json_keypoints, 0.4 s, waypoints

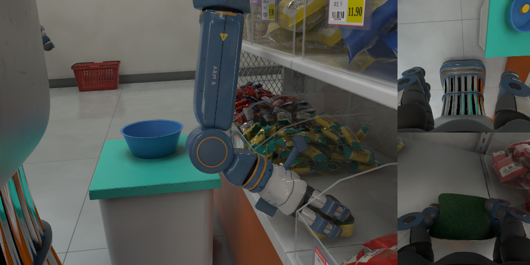R 139 -573 27, -9 -84 -53, -99 2 14, 67, tips 0 -46 116, 16 42 117, -15 46 118. L 447 -26 303, 0 0 -100, 0 -100 0, 115, tips 0 72 116, 15 -71 117, -15 -71 117. Camera -416 -311 349, 95 -11 -30, -12 -99 -4
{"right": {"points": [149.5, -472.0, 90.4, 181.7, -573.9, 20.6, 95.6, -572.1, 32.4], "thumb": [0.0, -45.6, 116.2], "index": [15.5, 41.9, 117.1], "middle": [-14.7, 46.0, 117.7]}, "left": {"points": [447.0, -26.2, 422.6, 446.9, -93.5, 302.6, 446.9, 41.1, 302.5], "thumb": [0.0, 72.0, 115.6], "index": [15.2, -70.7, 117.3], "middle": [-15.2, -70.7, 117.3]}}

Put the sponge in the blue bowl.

{"right": {"points": [170.9, -489.1, 89.6, 195.6, -590.8, 20.8, 124.4, -589.2, 30.4], "thumb": [0.0, -42.5, 116.0], "index": [15.4, 41.6, 117.9], "middle": [-15.2, 40.1, 117.6]}, "left": {"points": [447.0, -26.4, 422.5, 447.0, -93.7, 302.5, 447.0, 40.9, 302.5]}}
